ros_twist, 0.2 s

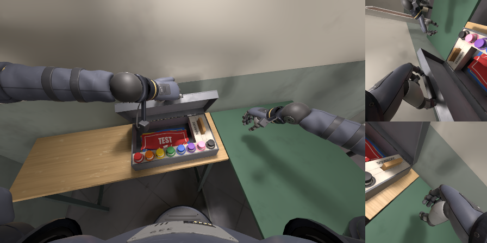R 511 -319 148, 0 0 -100, 93 36 0, 20, tips 15 29 124, 21 65 125, 4 64 125, -13 65 121, -28 66 109. L 527 54 315, 66 13 -74, -20 98 0, 44, tips 15 -6 125, 15 -86 125, 6 -45 62, -10 -42 56, -22 -42 51. Base. Head 0 52. Camera 125 -1 676, 62 0 -79, 0 -100 0

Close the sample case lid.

right_twist: {linear: {x: 0.000, y: 0.000, z: 0.000}, angular: {x: 0.00, y: 0.00, z: 0.00}}
right_gripper: {position: 0.021}
right_thumb: {thumb_x: 0.000, thumb_y: 0.000, thumb_z: 0.000}
right_index: {index_x: 0.000, index_y: 0.000, index_z: 0.000}
right_middle: {middle_x: 0.000, middle_y: 0.000, middle_z: 0.000}
right_ring: {ring_x: 0.000, ring_y: 0.000, ring_z: 0.000}
right_little: {little_x: 0.000, little_y: 0.000, little_z: 0.000}
left_twist: {linear: {x: -0.022, y: -0.006, z: -0.013}, angular: {x: 0.00, y: 0.00, z: 0.00}}
left_gripper: {position: 0.029}
left_thumb: {thumb_x: 0.000, thumb_y: 0.000, thumb_z: 0.000}
left_index: {index_x: 0.000, index_y: 0.000, index_z: 0.000}
left_middle: {middle_x: 0.000, middle_y: 0.000, middle_z: 0.000}
left_ring: {ring_x: 0.000, ring_y: 0.000, ring_z: 0.000}
left_little: {little_x: 0.000, little_y: 0.000, little_z: 0.000}
cmd_vel: {linear: {x: 0.000, y: 0.000}, angular: {z: 0.00}}
head: {pan: 0.00, tilt: 0.00}
